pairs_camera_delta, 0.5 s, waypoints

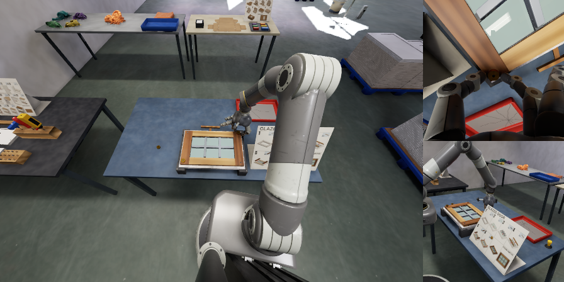R 183 -65 946, 0 54 84, -79 -52 33, 30, tips 0 -28 176, 30 121 161, 0 26 178, -30 123 158. Base. Head 11 57. Camera 1679, 0 -54 -84

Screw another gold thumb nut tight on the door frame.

position x=+0 y=+0 z=+0 rotation rx=+0.1 ry=-24.5 rz=-38.7 grip=-10 thumb thumb_x=+0 thumb_y=+7 thumb_z=+0 index index_x=+0 index_y=+3 index_z=-3 middle middle_x=+0 middle_y=-2 middle_z=+0 ring ring_x=+0 ring_y=+1 ring_z=-1 | base forward=+0 left=+0 turn_left=+0.0 | head pan=-0.1 tilt=+0.0
